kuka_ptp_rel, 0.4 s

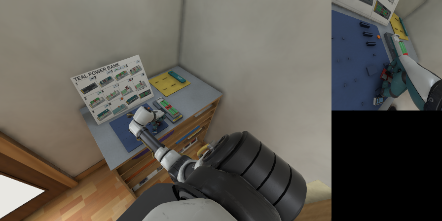R joints 13 8 79 -31 -83 57, 439 -393 825, -20 -11 -97, 48 -88 0, 18, tips 15 22 107, 17 68 108, 6 43 75, -10 40 66, -21 39 60. Torso joints 422. Base. Head -46 48. Camera 48 -59 1523, 46 -48 -75, -71 -70 0

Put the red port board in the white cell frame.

PTP_REL {A1 0.03, A2 0.01, A3 1.89, A4 0.11, A5 -1.63, A6 -1.00}
GRIP(1.0)
SET_thumb({thumb_x 1.0, thumb_y 7.0, thumb_z -3.0})
SET_index({index_x 0.6, index_y -4.9, index_z -3.7})
SET_middle({middle_x 0.0, middle_y 0.0, middle_z -3.3})
SET_ring({ring_x 0.4, ring_y -0.1, ring_z -2.8})
SET_little({little_x -0.5, little_y 0.8, little_z -1.7})
